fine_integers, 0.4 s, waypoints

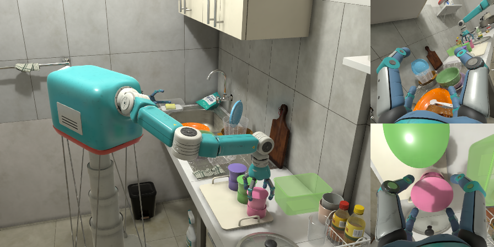R 233 -732 111, 2 0 -100, 6 -100 0, 92, tips 0 -53 123, 53 0 123, 0 53 123, -53 0 123. L 462 51 228, 17 -97 18, -96 -13 25, 109, tips 0 62 123, 61 0 123, 0 -61 124, -61 0 123. Base. Camera -841 -1371 921, 66 64 -39, 69 -72 0
23327,-73184,11118,-31383,-891,-238,9220,0,-5257,12290,5295,0,12314,0,5303,12333,-5286,0,12326,46223,5132,22846,12689,-8103,12268,10910,0,6155,12328,6111,0,12313,0,-6095,12353,-6137,0,12315,0,0,0

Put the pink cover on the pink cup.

22583,-72214,17060,-32108,682,-1396,11478,0,-6436,12288,6395,0,12318,0,6386,12331,-6383,0,12331,46219,5141,22854,12689,-8102,12268,10938,0,6173,12323,6120,0,12297,0,-6108,12334,-6173,0,12308,0,-1,0
